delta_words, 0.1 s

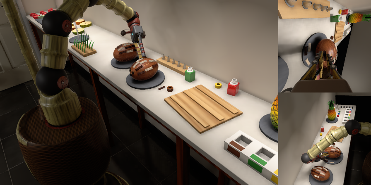R -38 554 1202, 17 55 -82, 32 -81 -49, 11. Base. Camera 1510, -6 55 83, 99 11 0

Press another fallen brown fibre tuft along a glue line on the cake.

R right 5 down 4 near 9 close 2 B500500500
